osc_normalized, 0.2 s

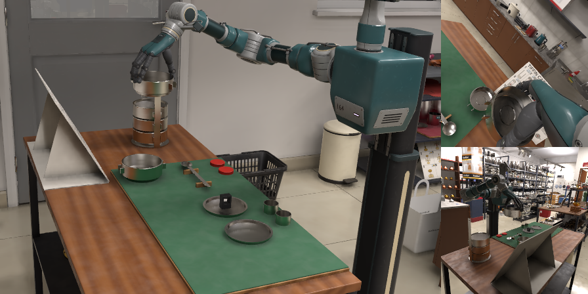R 544 -389 296, 4 1 -100, 95 32 4, 96, tips 16 -18 120, 22 114 121, 4 115 123, -13 112 119, -28 101 104. Base. Camera 1129 1317 737, -41 -85 -34, -91 41 5

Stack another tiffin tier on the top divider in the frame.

[-0.069, -0.266, 0.129, 0.003, 0.011, -0.218, -1.00, 0.000, 0.000, 0.000, 0.000, 0.000, 0.000, 0.000, 0.000, 0.000, 0.000, 0.000, 0.000, 0.000, 0.000, 0.000, 0.000, 0.000, 0.000]
